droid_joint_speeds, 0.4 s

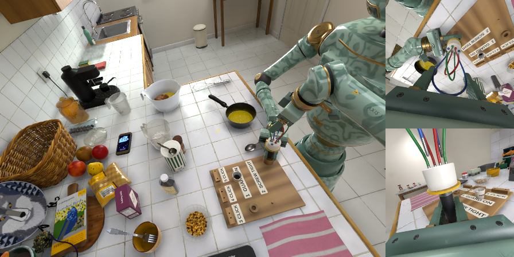R joints 51 21 -82 103 -36 -28 -84, 467 126 75, 57 82 0, 82 -57 0, 23. L joints 111 41 -80 110 133 -100 46, 459 106 258, 18 -31 -93, 84 54 -2, 69. Torso joints 341. Base. Camera 761 453 736, -3 -66 -75, -96 22 -16

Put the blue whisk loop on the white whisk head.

[0.00, 0.00, 0.00, 0.00, 0.00, 0.00, 0.00, 1.00, -0.02, 0.02, 0.00, 0.03, -0.03, 0.01, -0.01, 0.46, 0.000, 0.000, 0.000, 0.000]
